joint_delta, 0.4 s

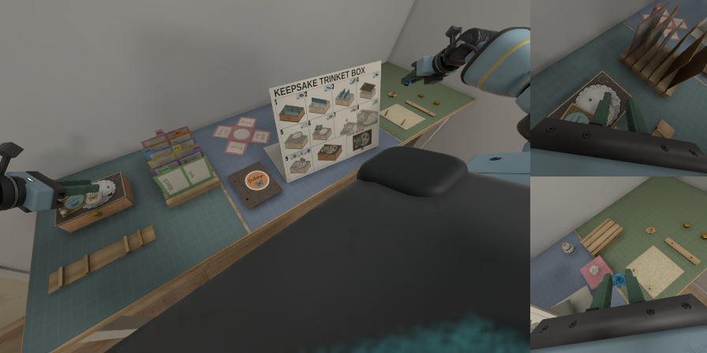R joints 69 89 -47 52 -83 46 -10, 438 -867 198, 59 -35 -73, -50 -86 0, 23. L joints 93 40 -72 75 -82 53 -37, 659 184 119, 34 -60 -73, -87 -49 0, 27. Torso joints 433. Base. Head -34 53. Camera 161 -42 533, 50 -34 -80, -56 -83 0

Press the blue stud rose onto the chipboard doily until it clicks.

R714440562444306684475477 L496498499496501498496500 T502 B500500500
